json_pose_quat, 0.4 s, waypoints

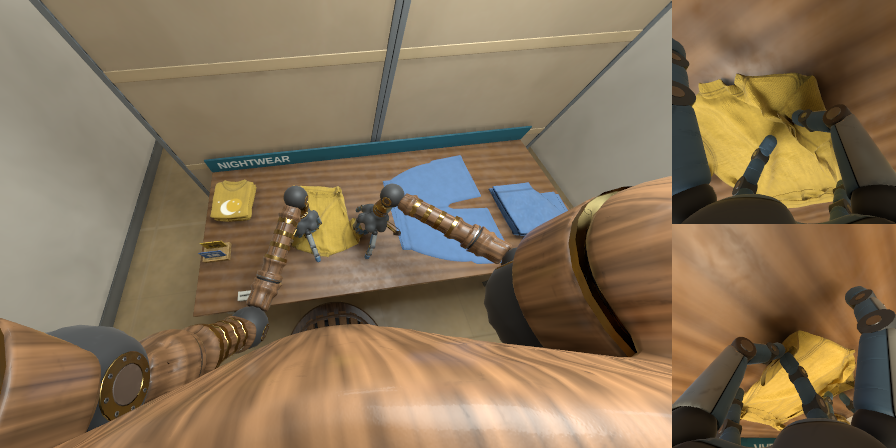R 494 -197 54, 0 27 -96, 4 96 27, 0, tips 0 -12 176, 115 0 177, -1 6 173, -116 0 177. L 535 53 49, 0 0 -100, -26 97 0, 39, tips 0 29 179, 146 0 158, 0 -29 179, -144 0 159. Base. Camera 97 -12 970, 44 -7 -89, -16 -99 0
{"right": {"position": [0.494, -0.197, 0.054], "rotation": [0.003, -0.019, -0.991, -0.134], "gripper": 0.000, "thumb": [0.000, -0.012, 0.176], "index": [0.115, 0.000, 0.177], "middle": [-0.001, 0.006, 0.173], "ring": [-0.116, 0.000, 0.177]}, "left": {"position": [0.535, 0.053, 0.049], "rotation": [0.001, -0.130, 0.992, -0.002], "gripper": 0.039, "thumb": [0.000, 0.029, 0.179], "index": [0.146, 0.000, 0.158], "middle": [0.000, -0.029, 0.179], "ring": [-0.144, 0.000, 0.159]}, "base": [0.000, 0.000, 0.000]}

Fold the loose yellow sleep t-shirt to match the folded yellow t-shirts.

{"right": {"position": [0.492, -0.231, 0.046], "rotation": [0.000, -0.006, -0.987, -0.163], "thumb": [0.000, 0.010, 0.161], "index": [0.116, 0.000, 0.176], "middle": [0.000, -0.021, 0.151]}, "left": {"position": [0.536, 0.053, 0.049], "index": [0.145, 0.000, 0.158], "ring": [-0.146, 0.000, 0.158]}}
